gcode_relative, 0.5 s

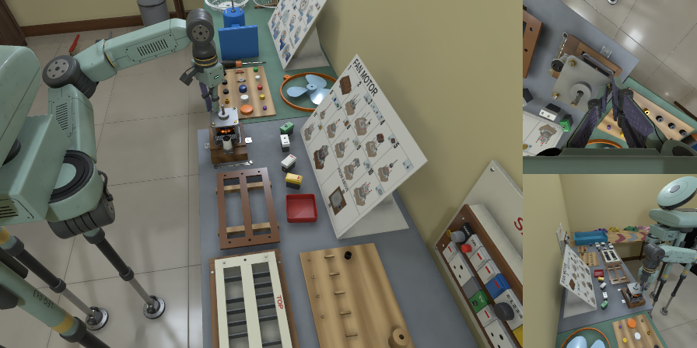R 518 382 130, 0 0 -100, -55 84 0, 7. Base. Camera 571 -477 770, 6 66 -75, 99 -14 -4

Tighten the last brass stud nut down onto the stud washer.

G91 G1 X0.3 Y-0.6 Z-0.1 A-0.1 B0.0 C-1.0 S14.2
